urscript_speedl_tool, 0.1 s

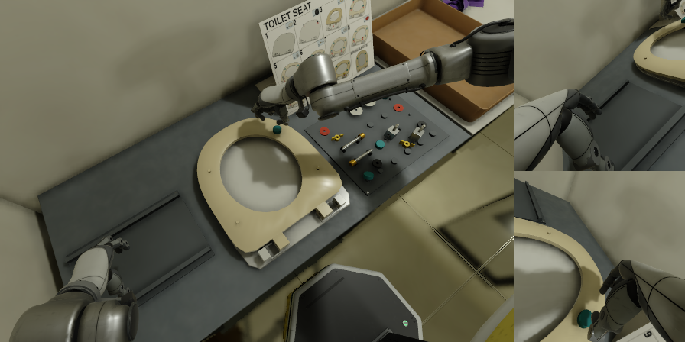R 16 645 503, 0 100 0, -93 0 37, 21, tips 15 25 122, 17 77 124, 7 47 80, -11 44 71. L -324 609 69, 1 100 0, 40 0 -92, 83, tips 10 -1 134, 25 -101 135, 7 -101 136, -11 -43 71. Base. Camera 711, -4 89 46, 100 4 0

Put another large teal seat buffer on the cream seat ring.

speedl(in_tool([0.000, 0.000, 0.000, 0.00, 0.00, 0.00]), a=5) # right
rq_move(203) # right
set_thumb([0.000, 0.000, 0.000]) # right
set_index([0.000, 0.000, 0.000]) # right
set_middle([0.000, 0.000, 0.000]) # right
set_ring([0.000, 0.000, 0.000]) # right
speedl(in_tool([0.000, 0.000, 0.000, 0.00, 0.00, 0.00]), a=5) # left
rq_move(49) # left
set_thumb([0.000, 0.000, 0.000]) # left
set_index([0.000, 0.000, 0.000]) # left
set_middle([0.000, 0.000, 0.000]) # left
set_ring([0.000, 0.000, 0.000]) # left
set_base([0.000, 0.000, 0.00])
